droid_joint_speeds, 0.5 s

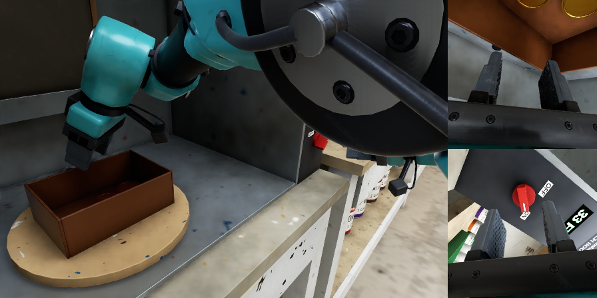R joints 2 25 138 -14 -57 30, 593 -267 98, 95 25 -20, -4 71 71, 46. L joints -12 53 64 -46 52 69, 862 197 131, 42 20 -88, -57 82 -8, 46. Camera 369 362 346, 64 -65 -40, -71 -71 2

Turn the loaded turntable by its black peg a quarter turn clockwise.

[0.01, -0.06, 0.08, -0.01, -0.03, 0.00, 0.51, 0.10, 0.22, -0.38, 0.24, -0.38, -1.21, 0.51]
